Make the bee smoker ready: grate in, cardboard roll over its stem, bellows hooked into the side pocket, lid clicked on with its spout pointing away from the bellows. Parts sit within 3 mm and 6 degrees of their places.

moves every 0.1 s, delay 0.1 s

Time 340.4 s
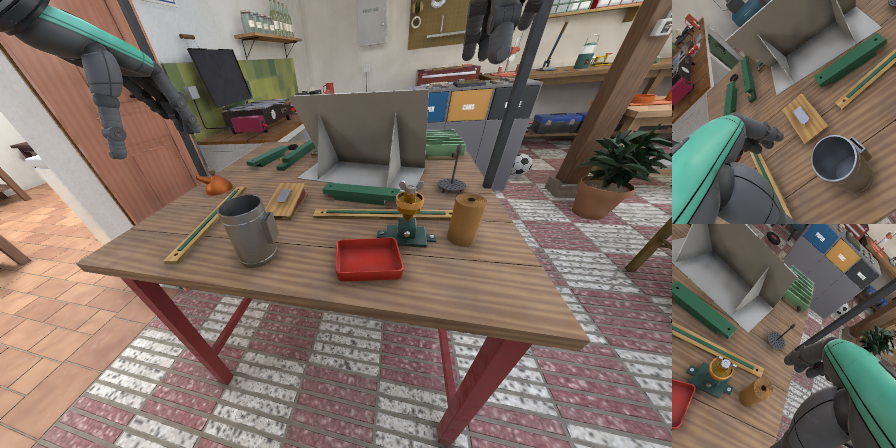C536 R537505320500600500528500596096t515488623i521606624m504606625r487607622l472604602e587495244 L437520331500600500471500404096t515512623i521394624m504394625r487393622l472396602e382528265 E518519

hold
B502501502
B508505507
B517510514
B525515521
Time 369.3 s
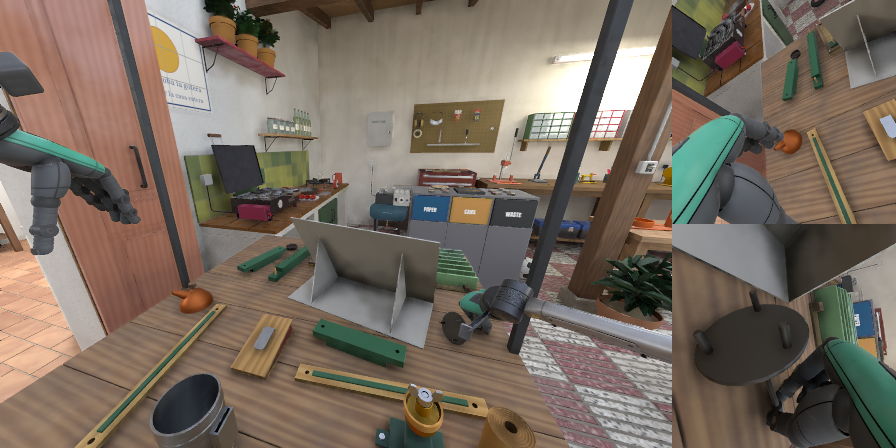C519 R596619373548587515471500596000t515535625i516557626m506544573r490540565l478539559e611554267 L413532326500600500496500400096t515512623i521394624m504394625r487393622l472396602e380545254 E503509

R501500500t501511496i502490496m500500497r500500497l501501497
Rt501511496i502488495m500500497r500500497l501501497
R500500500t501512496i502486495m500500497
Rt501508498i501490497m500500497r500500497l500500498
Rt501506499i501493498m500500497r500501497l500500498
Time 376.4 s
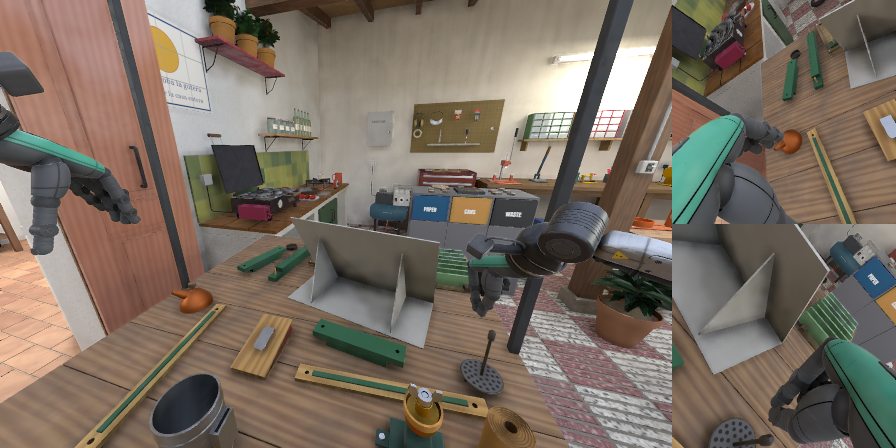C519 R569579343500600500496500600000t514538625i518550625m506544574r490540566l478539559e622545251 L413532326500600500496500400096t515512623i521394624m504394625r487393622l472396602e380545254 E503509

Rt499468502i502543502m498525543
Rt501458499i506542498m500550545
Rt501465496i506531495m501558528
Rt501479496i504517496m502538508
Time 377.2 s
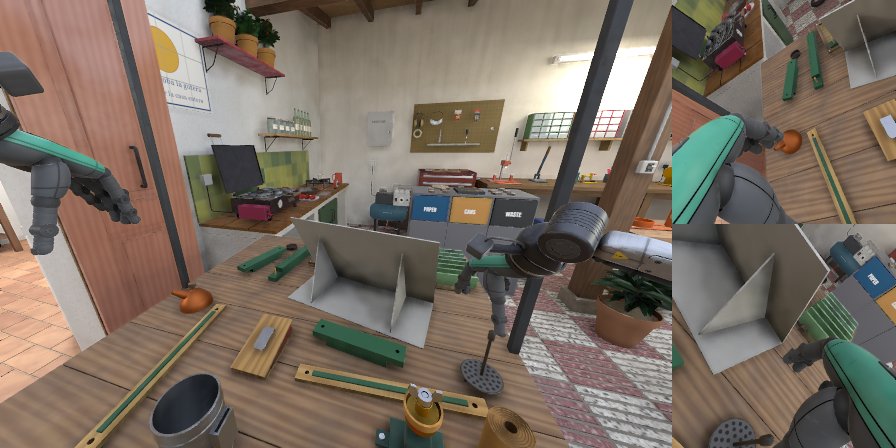C519 R569579343500600500496500600096t515487623i524606624m506606625r490540566l478539559e622545251 L413532326500600500496500400096t515512623i521394624m504394625r487393622l472396602e380545254 E503509

R500499500t500501500
Ri500499500 B500501499
B496506493
B489515483
B482525471
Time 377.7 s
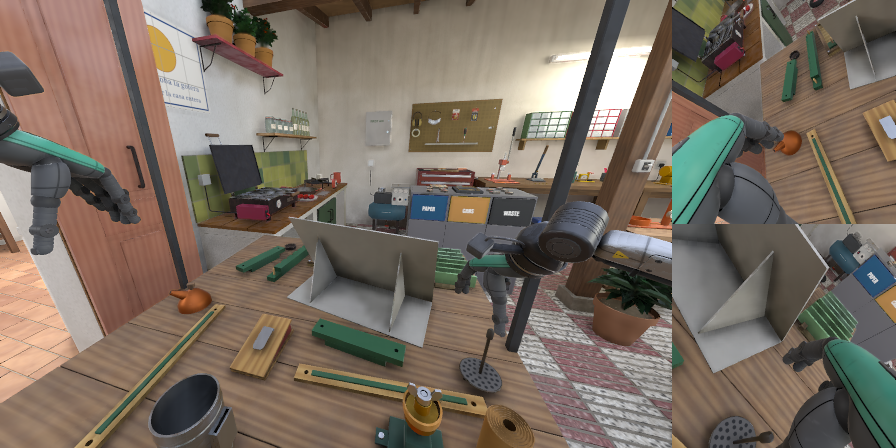C519 R569579343500600500496500600096t515488623i524605624m506606625r490540566l478539559e621544250 L413532326499600499496499400096t515512623i521394624m504394625r487393622l472396602e379545253 E503509

B477531464
B476533462
B479530466
B484523474
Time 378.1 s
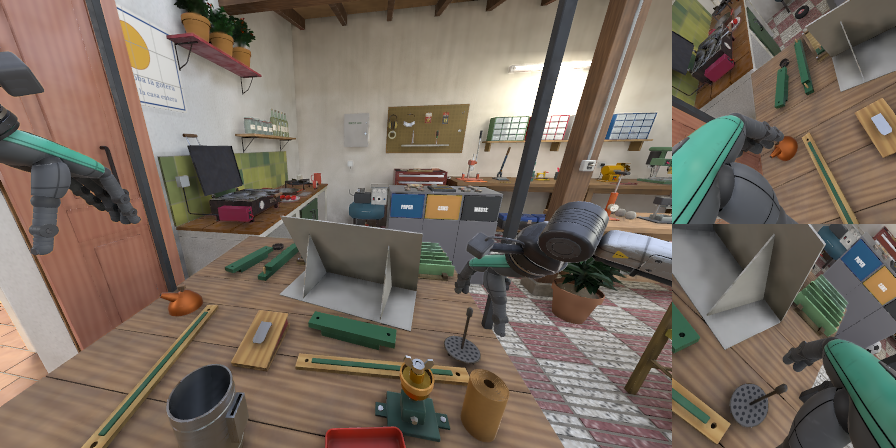C519 R569578343500600501496499600096t515488623i524605624m506606625r490540566l478539559e623545252 L413532326500600500496500400096t515512623i521394624m504394625r487393622l472396602e380545255 E503509

B491513485
hold
hold
hold
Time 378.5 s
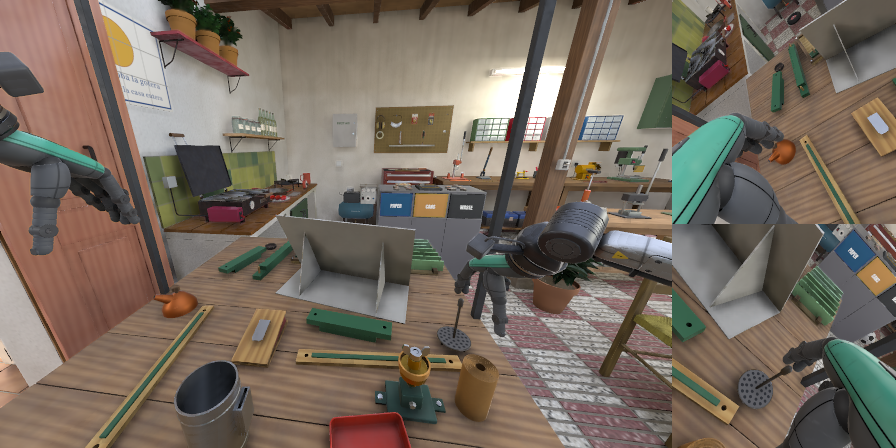C519 R569579343500600500496500600096t515488623i524605624m506606625r490540566l478539559e622545251 L413532326500600500496500400096t515512623i521394624m504394625r487393622l472396602e380545254 E503509

hold
hold
hold
hold
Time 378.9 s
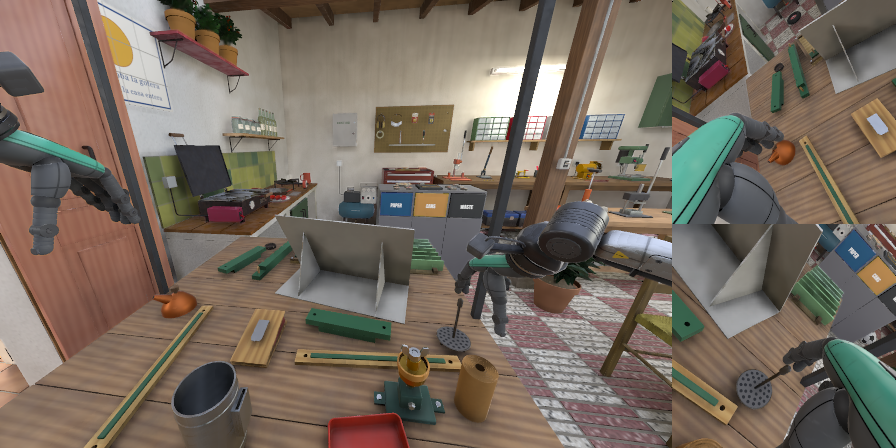C519 R569579343500600500496500600096t515488623i524605624m506606625r490540566l478539559e622545251 L413532326500600500496500400096t515512623i521394624m504394625r487393622l472396602e380545254 E503509

hold
hold
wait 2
E501505
E504526
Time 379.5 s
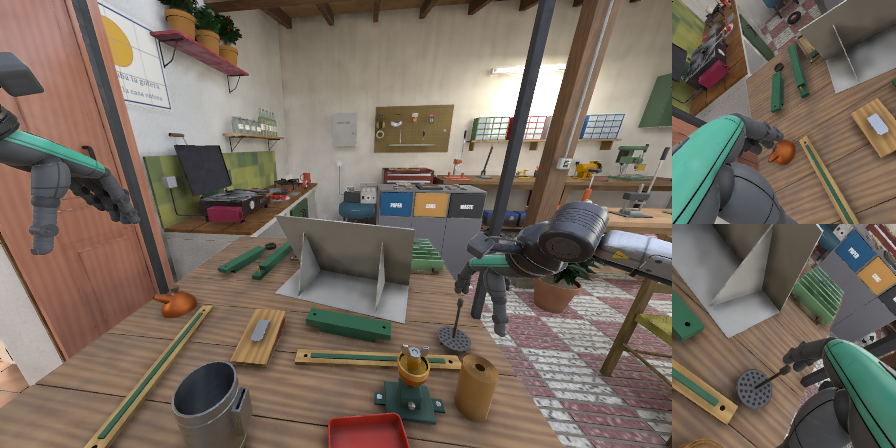C519 R569579343500600500496500600096t515488623i524605624m506606625r490540566l478539559e622545251 L413532326500600500496500400096t515512623i521394624m504394625r487393622l472396602e380545254 E503509

E510558
E516588
E519604
E518598
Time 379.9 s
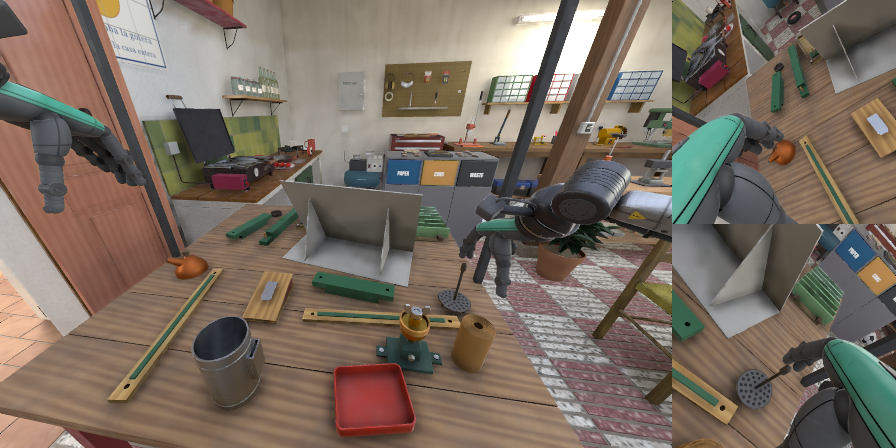C533 R574573340500600500500500600096t515488623i524605624m506606625r490540566l478539559e623539246 L417526329500600500492500400096t515512623i521394624m504394625r487393622l472396602e381539259 E505522

E513572
hold
hold
hold
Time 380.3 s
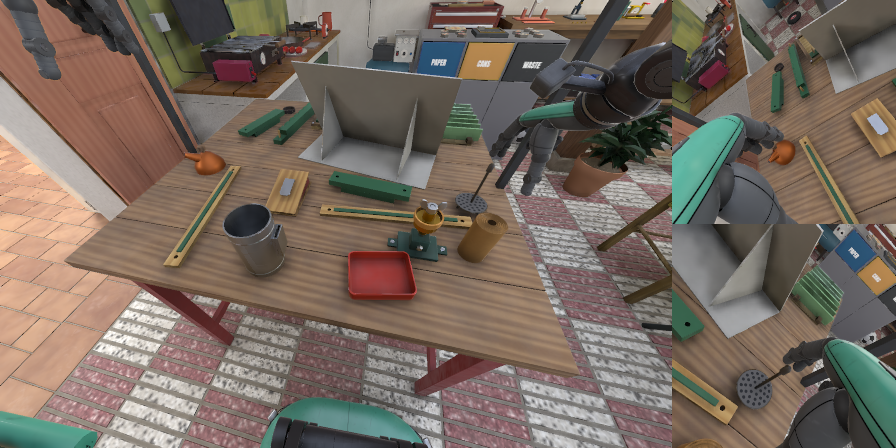C550 R580566337500600500506500600096t515488623i524605624m506606625r490540566l478539559e624532241 L423519335500600500486500401096t515512623i521394624m504394625r487393622l472396602e383532267 E509540

hold
hold
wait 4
R503500510t500504501i500498501m500499500
R506502521500499500500t500513502i500488502m500493500
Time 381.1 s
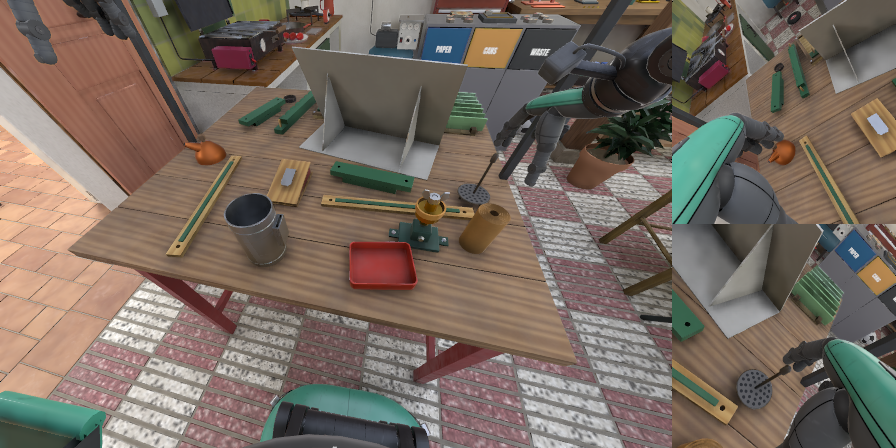C551 R581566337500600500506500600096t515488623i524605624m506606625r490540566l478539559e624532242 L424519336500600500486500401096t515512623i521394624m504394625r487393622l472396602e383532267 E509540

R509503532500498500500t500517501i500484501m500488500
R511503538500497500500t500514500i500487500m500488500
R509502534t500511500i500490500m500488500
R507502523500499500500t500508500i500488500m500488500
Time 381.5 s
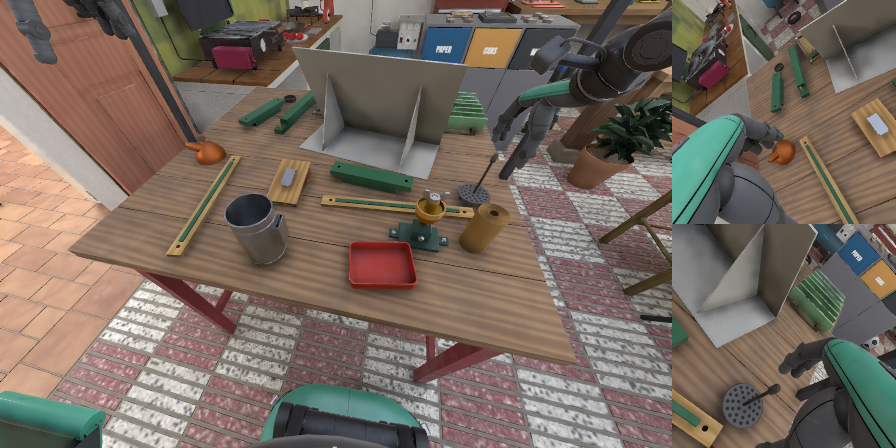C551 R584567351500600499503501600070t515506624i524589625m506593625r490540566l478539559e619532251 L424519336500600500486500401096t515512623i521394624m504394625r487393622l472396602e383532267 E509540

R504501512501499500500t500509500i500494500m500488500
Ri500495500m500494500
Ri500497500m500495500
Rt500501500i500498500m500499500
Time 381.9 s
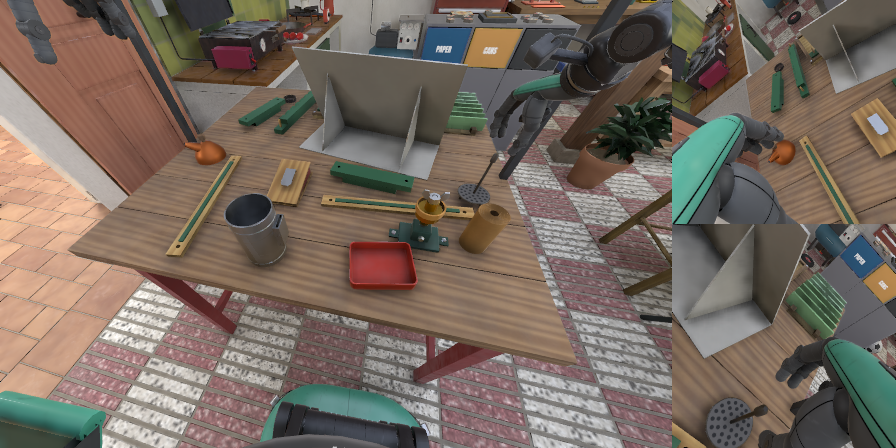C551 R586568356499600500502500600049t515516624i524579625m506581625r490540566l478539559e618532253 L424519336500600500486500401096t515512623i521394624m504394625r487393622l472396602e383532267 E509540

R500501500i500498500m500498500
R500507499t500505500i500493500m500493500
R500514499t500511500i500489500m500488500
R500517499t500501500i500499500m500498500
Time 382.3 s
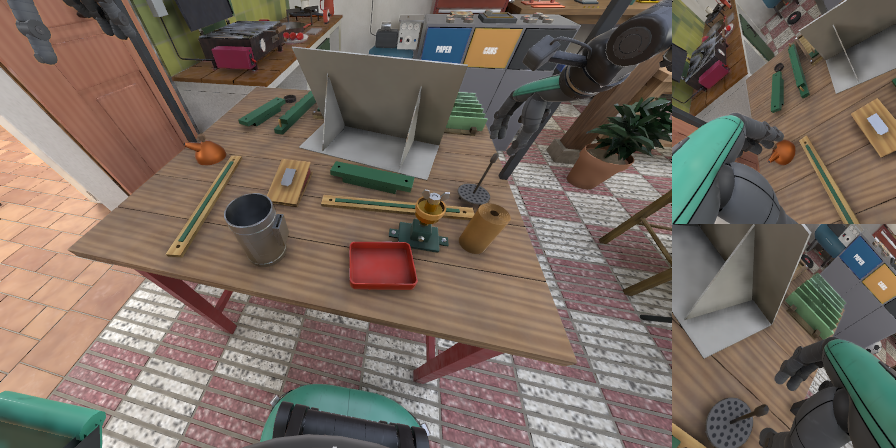C551 R586570356500600500502500600040t515519624i524573626m506575625r490540566l478539559e618533253 L424519336500600500486500401096t515512623i521394624m504394625r487393622l472396602e383532267 E509540

R500517499t500505499i500497499m500498499r500500499
R500515499t500501500i500497500m500497500r500500501
R500512500t500503500r500500501
R500508500t500503500i500497500m500496500
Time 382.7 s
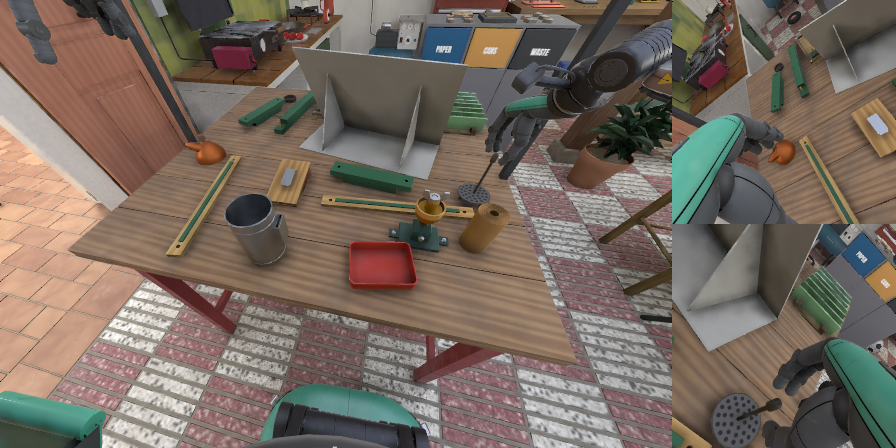C551 R586576355500600500502500600030t515524624i524568625m506570625r490540566l478539559e619535252 L424519336500600500486500401096t515512623i521394624m504394625r487393622l472396602e383532267 E509540

Rt500501500i500499500m500499500
Rt500506499i500496499m500497499r500500498
Rt500500501i500499500m500499500r500500499
Rt500501500i500499500m500499500
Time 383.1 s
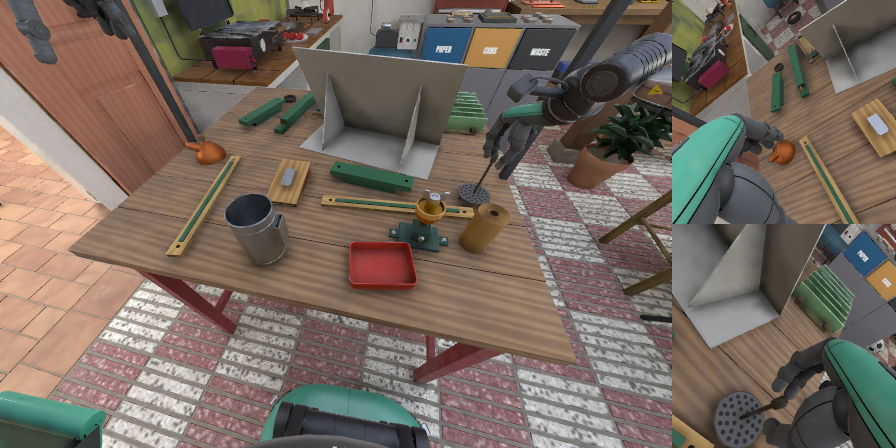C551 R586578356500600500502500600023t515528624i524565625m506566625r490540566l478539559e619536252 L424519336500600500486500401096t515512623i521394624m504394625r487393622l472396602e383532267 E509540

Rt500506499i500498500m500496499r500500499l501500499
Rt500505500i500496500m500495500r500500501l501500501
Ri500496500r500500501
Rt500502501i500496501m500497501
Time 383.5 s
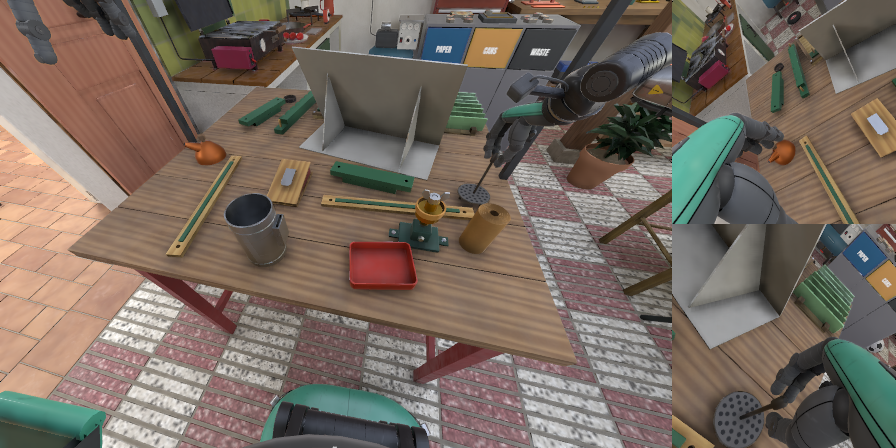C551 R586578356500600500502500600015t515532624i524561625m506562625r490540566l479539560e619536252 L424519336500600500486500401096t515512623i521394624m504394625r487393622l472396602e383532267 E509540

Rt500503500i500496500m500496500
Rt500504500i500494500m500495500
Rt500505500i500494500m500495500
Ri500494500m500495500
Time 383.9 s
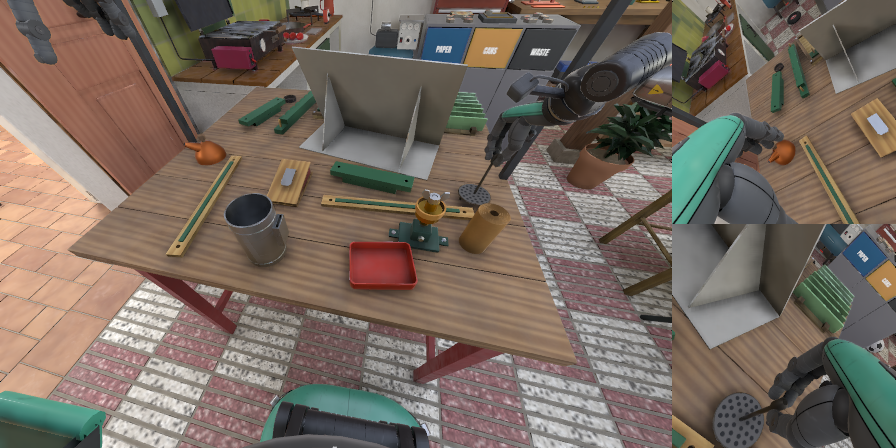C551 R586578356500600500502500600006t515535625i524556626m506557625r490540566l479539560e619536252 L424519336500600500486500401096t515512623i521394624m504394625r487393622l472396602e383532267 E509540

Rt500499500i500499499m500495500
Rt500505498i499496498m500498498r500500499l500500499
Rt501512496i499495498m500497497r500500497l500500497
Rt501513496m500498498
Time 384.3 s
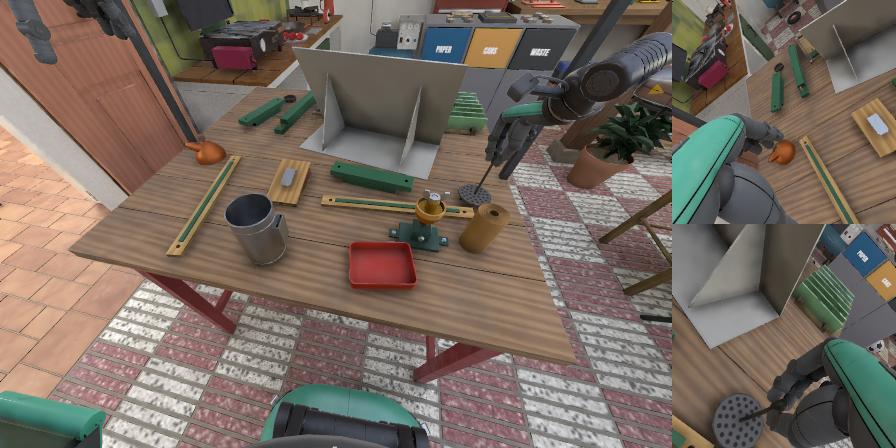C551 R586578356500600500502500600003t515536624i524554625m506555625r490540565l479539559e619536252 L424519336500600500486500401096t515512623i521394624m504394625r487393622l472396602e383532267 E509540

Rt501511497r500500497l501500497
Rt501509497i498495498m500496498r500500497
Rr500500497l500500498
Rr500500497l500500498
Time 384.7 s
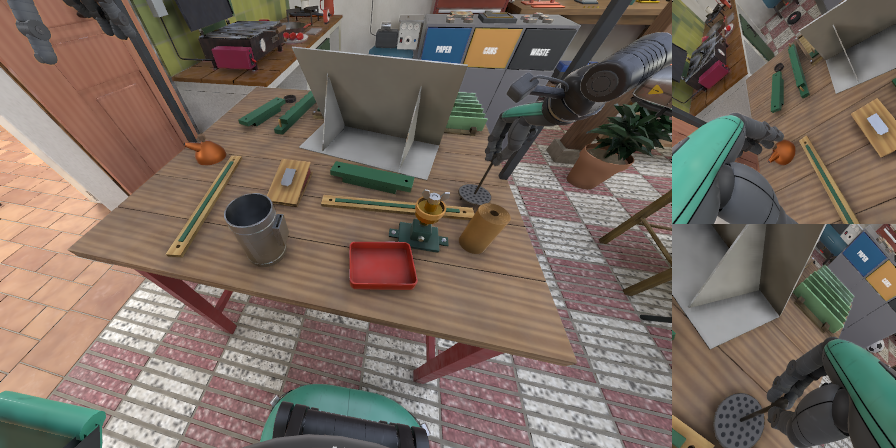C551 R586578356500600500502500600002t515537624i524554626m506555625r490540561l479540555e619536252 L424519336500600500486500401096t515512623i521394624m504394625r487393622l472396602e383532267 E509540

hold
Rr500501497l500501498
R500493499
R500483500
R496470501r499501498l500501498
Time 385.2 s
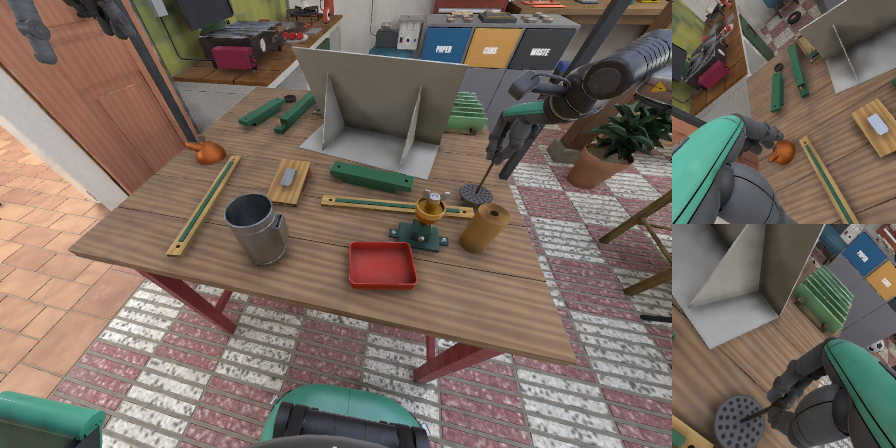C551 R586575355499600500502500600002t515537624i524554626m506555625r490541558l479541553e619535252 L424519336500600500486500401096t515512623i521394624m504394625r487393622l472396602e383532267 E509540

R489459501500498500500
R478454502500496500500e492483510
R468457503501494500500t501511497i499493498m500495498r500502499e489480513
R459463503502492500500t502513496m500494498e487483515
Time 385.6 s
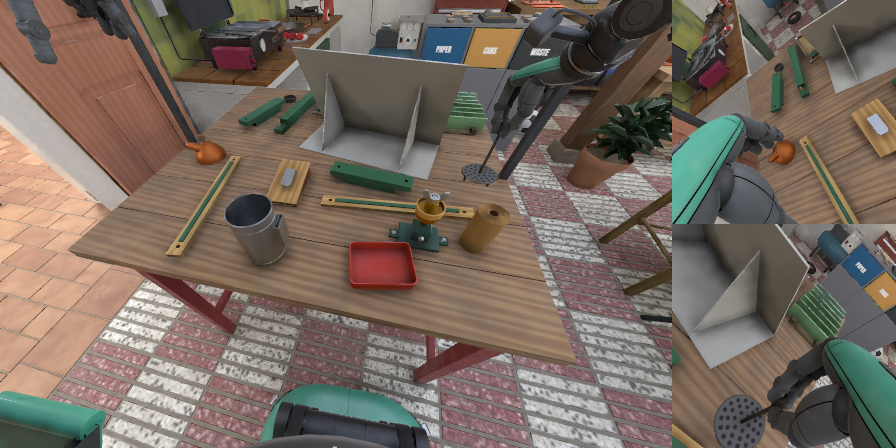C551 R577558356499600501497499600002t515537624i524554626m506555625r490542556l478541551e615528257 L424519336500600500486500401096t515512623i521394624m504394625r487393622l472396602e383532267 E509540

R453469502503491500500i498493497e485488518
R450475501503491500500t502513495m499494497
R448479500502491500500
R447480498502491501500
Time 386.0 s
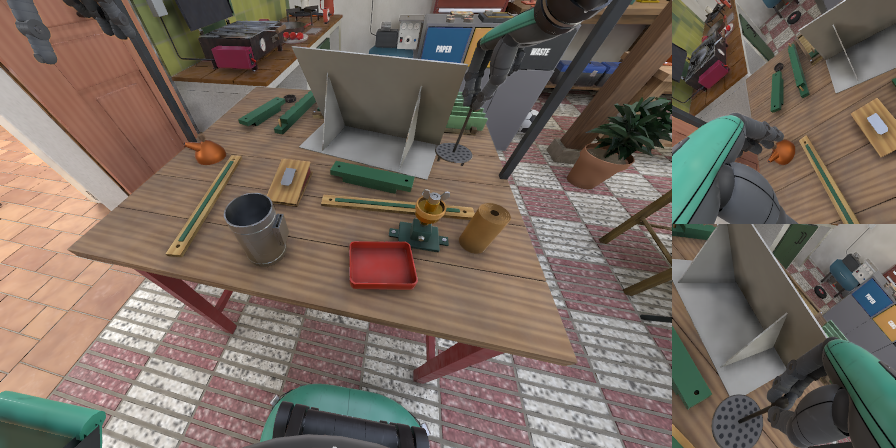C551 R557546357499600505483495599001t516538624i524554625m506555625r490543556l478541551e609524264 L424519335500600500486500401096t515512623i521394624m504394625r487393622l472396602e383532267 E509540

R446484496503490501500
R445487494503490501500
R445489492503491501500
R446491490502491501500
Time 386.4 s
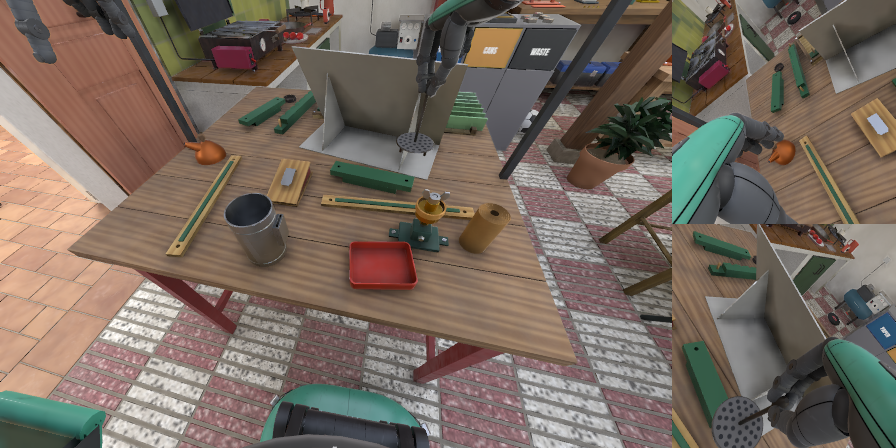C551 R534541354497600508470491595001t516538624i524554625m505555625r490543556l478541551e601521270 L424519336500600500486500401096t515512623i521394624m504394625r487393622l472396602e383532267 E509540

R446492488502491501500
R446493486502491502500
R446495483503491502500e481493510
R448496480503490502500
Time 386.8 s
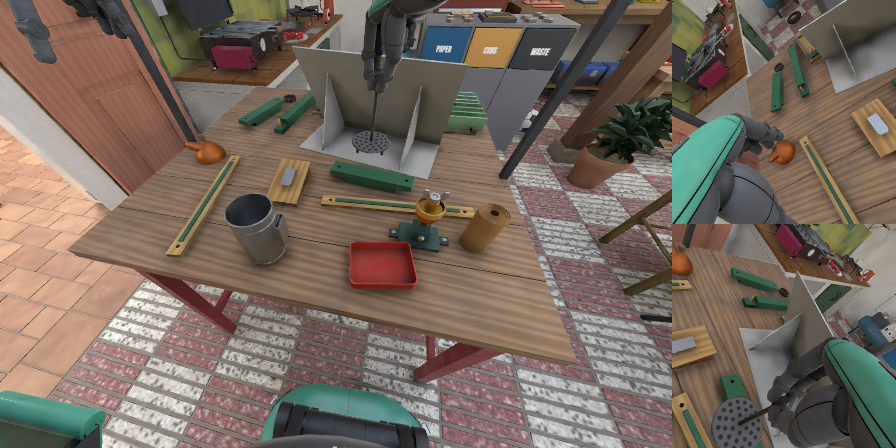C551 R511538349494599511458488590001t516538624i524554625m505555625r490543556l478541551e592518276 L424519336500600500486500401096t515512623i521394624m504394625r487393622l472396602e383532267 E509540

R449497478502490501500
R450499475502491501500
R451500472502491502500
R454501469502491502500
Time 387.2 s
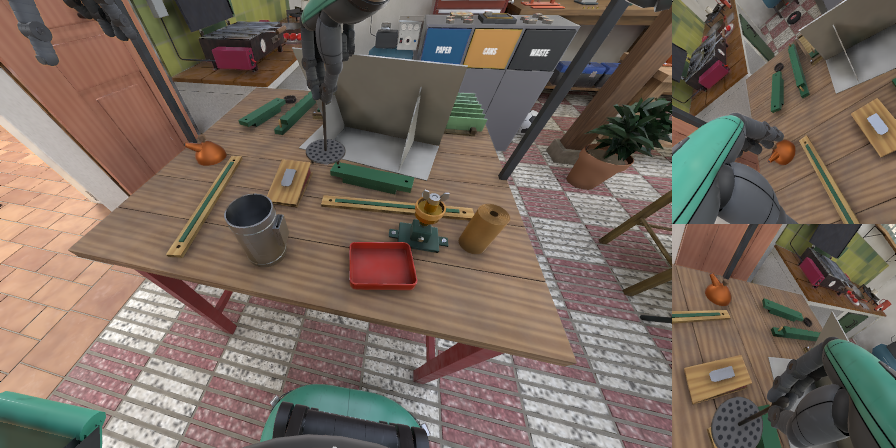C551 R490538338491599513446484583001t516538624i524554625m505555625r490543556l478541551e584517280 L424519336500600500486500401096t515512623i521394624m504394625r487393622l472396602e383532267 E509540

R456501467502491502500
R459502465502491502500
R464503466502491502500
R471504469502493502500
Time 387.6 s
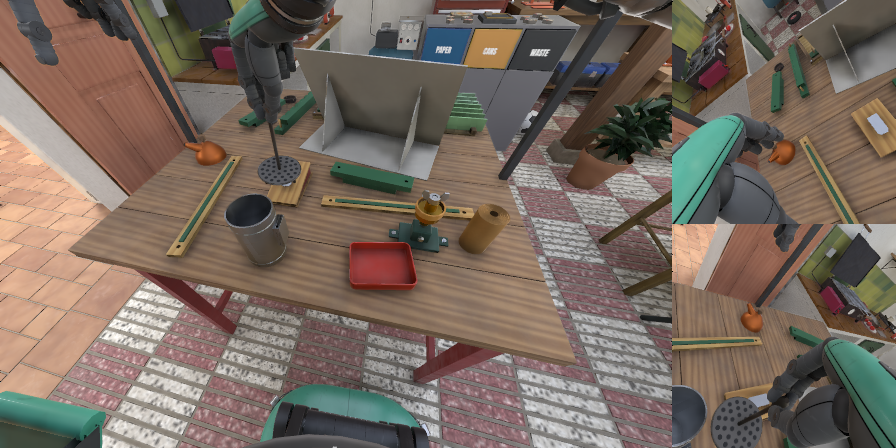C551 R472539324487598514436481575001t516538624i524554625m505555625r490543556l478541551e576516282 L424519336500600500486500401096t515512623i521394624m504394625r487393622l472396602e383532267 E509540

R477503473501494502500
R482502478501495501500
R487502484500496501500
R493501490
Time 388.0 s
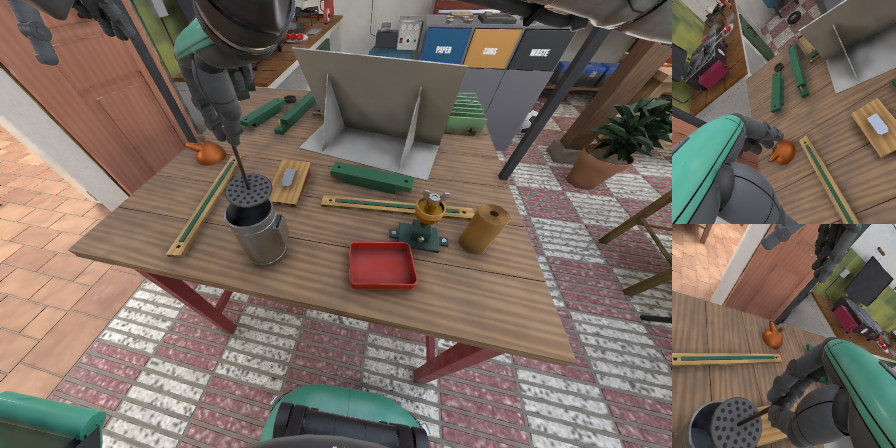C551 R464540315485598515431479570001t516538624i524554625m505555625r490543556l478541551e573516283 L424519336500600500486500401096t515512623i521394624m504394625r487393622l472396602e383532267 E509540

R497501496500499500500
hold
hold
hold
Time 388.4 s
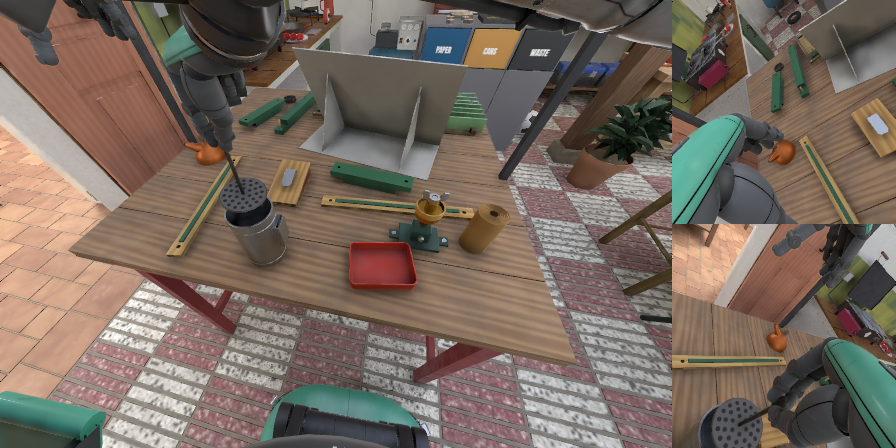C551 R463541313484598515431479569001t516538624i524554625m505555625r490543556l478541551e572516283 L424519336500600500486500401096t515512623i521394624m504394625r487393622l472396602e383532267 E509540

R501504498503500504500
R502508497506500506500
R502512497505500505500
R501513499
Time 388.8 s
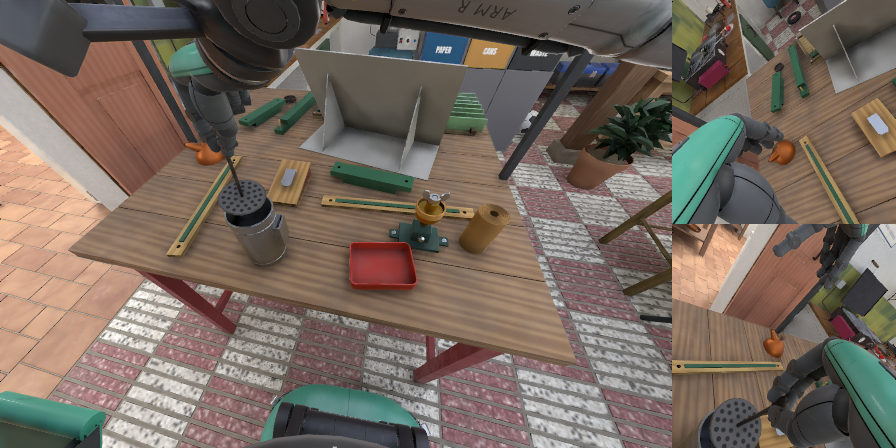C551 R463544313479596520432471568001t516538624i524554625m505555625r490543556l478541551e576518283 L424519336500600500486500401096t515512623i521394624m504394625r487393622l472396602e383532267 E509540

R500515500
R500515500
R502512498
R503509496
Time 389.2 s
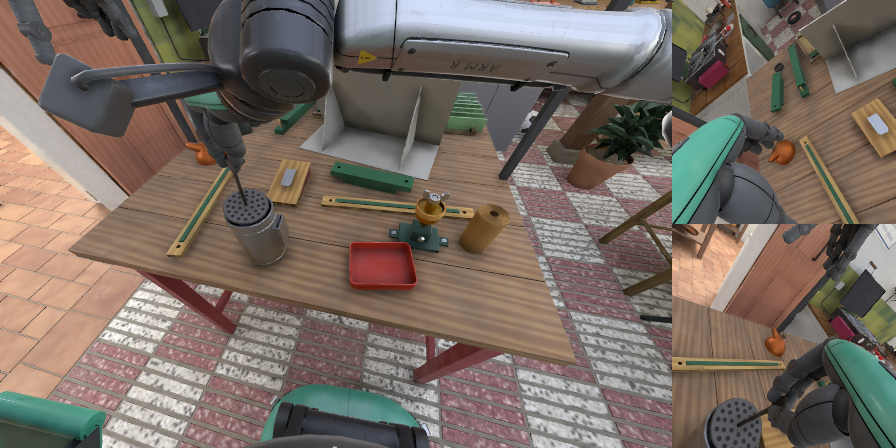C551 R464550313478595520432470568001t516538624i524554625m505555625r490543556l478541551e577521283 L424519336500600500486500401096t515512623i521394624m504394625r487393622l472396602e383532267 E509540

R502509497
R500512499
R497516502498500498500
R495519505495500495500
